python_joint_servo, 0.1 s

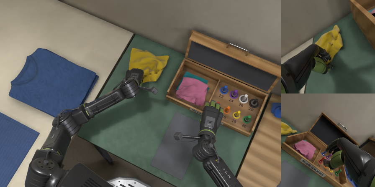R joints 55 53 -68 118 11 -56 68, 555 -168 1004, 47 9 -88, 87 16 48, 31, tips 15 24 124, 21 70 125, 4 70 125, -13 70 122, -27 73 110. L joints 41 21 -45 82 11 -79 55, 595 170 855, 0 2 -100, -95 -30 -1, 17, tips 15 -29 125, 21 -62 125, 4 -61 126, -13 -61 122, -28 -63 109. Torso joints 473. Base. Camera 84 -174 2371, 29 19 -94, 45 -89 -4
right.servo_j([0.959, 0.922, -1.191, 2.056, 0.194, -0.978, 1.182])
right.gripper.move(0.031)
right.move_thumb(0.015, 0.024, 0.124)
right.move_index(0.021, 0.070, 0.125)
right.move_middle(0.004, 0.070, 0.125)
right.move_ring(-0.013, 0.070, 0.122)
right.move_little(-0.027, 0.073, 0.110)
left.servo_j([0.721, 0.360, -0.778, 1.425, 0.185, -1.376, 0.956])
left.gripper.move(0.017)
left.move_thumb(0.015, -0.029, 0.125)
left.move_index(0.021, -0.062, 0.125)
left.move_middle(0.004, -0.061, 0.126)
left.move_ring(-0.013, -0.061, 0.122)
left.move_little(-0.028, -0.063, 0.109)
torso.move(0.473)
base.move(0.000, 0.000, 0.000)

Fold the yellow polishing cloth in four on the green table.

right.servo_j([0.959, 0.920, -1.191, 2.055, 0.195, -0.977, 1.182])
left.servo_j([0.724, 0.356, -0.778, 1.413, 0.186, -1.369, 0.953])
left.gripper.move(0.008)
left.move_thumb(0.015, -0.035, 0.125)
left.move_index(0.021, -0.056, 0.125)
left.move_middle(0.004, -0.056, 0.126)
left.move_ring(-0.013, -0.056, 0.122)
left.move_little(-0.028, -0.058, 0.109)
